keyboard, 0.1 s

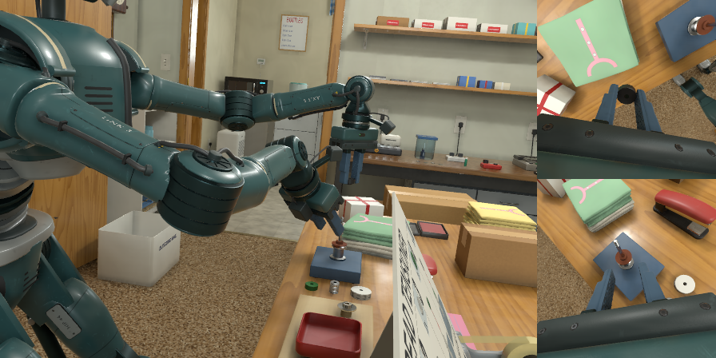R 144 273 955, 50 71 50, 70 1 -71, 36. L 211 211 1162, 0 100 0, -83 0 -55, 26. Base. Camera 380, 2 19 98, 100 -9 0

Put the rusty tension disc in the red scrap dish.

R> d4 f3 w6 L> x13
